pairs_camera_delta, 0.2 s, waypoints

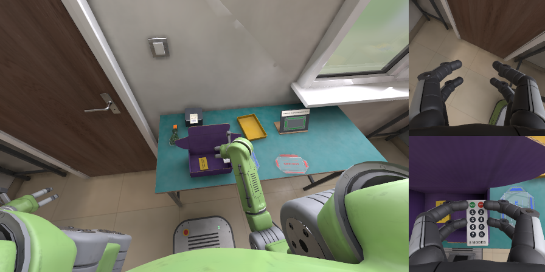R 110 80 783, -8 11 99, 99 -13 9, 23, tips 18 -20 129, 18 18 128, -18 25 130, -18 -26 130. L -672 258 605, -31 6 95, 84 -44 30, 55, tips 18 36 146, 18 -35 146, -18 -35 146, -18 35 146. Base. Camera 811, 0 -57 -83

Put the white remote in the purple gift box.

R: position x=+1 y=+0 z=+0 rotation rx=+0.0 ry=-0.1 rz=+0.1 grip=+1 thumb thumb_x=+0 thumb_y=+0 thumb_z=+0 index index_x=+0 index_y=+0 index_z=+0 middle middle_x=+0 middle_y=-9 middle_z=-3 ring ring_x=+0 ring_y=+9 ring_z=-3 | L: position x=+1 y=-1 z=-1 rotation rx=+0.0 ry=-0.1 rz=+0.1 grip=+1 thumb thumb_x=+0 thumb_y=+0 thumb_z=+0 index index_x=+0 index_y=+0 index_z=+0 middle middle_x=+0 middle_y=+0 middle_z=+0 ring ring_x=+0 ring_y=+0 ring_z=+0 | base forward=+0 left=+32 turn_left=+0.0
